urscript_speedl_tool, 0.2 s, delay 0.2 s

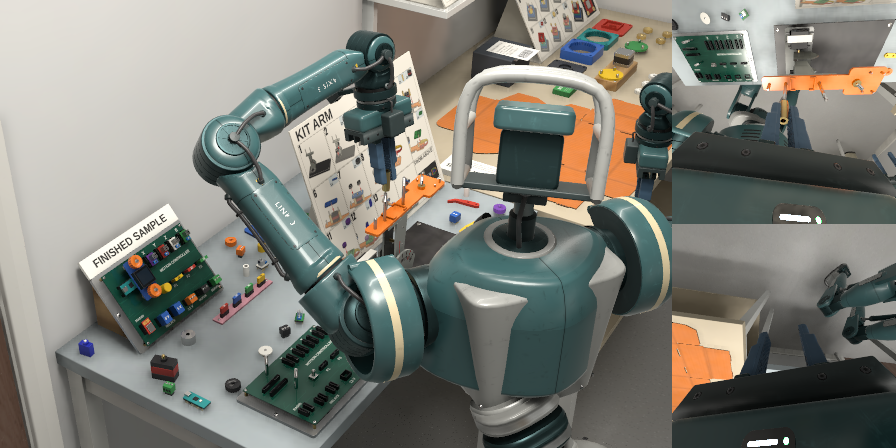R 555 977 1592, 0 100 0, -20 0 -98, 40. L 84 857 1472, 13 98 -15, 75 0 66, 11. Base. Camera 1935, 0 54 84, 100 0 0

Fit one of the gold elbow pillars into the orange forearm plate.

speedl(in_tool([0.000, 0.000, 0.000, 0.00, 0.00, 0.00]), a=5) # right
rq_move(162) # right
speedl(in_tool([0.004, 0.000, 0.017, 0.00, 0.00, 0.00]), a=5) # left
rq_move(254) # left
set_base([0.000, 0.000, 0.00])
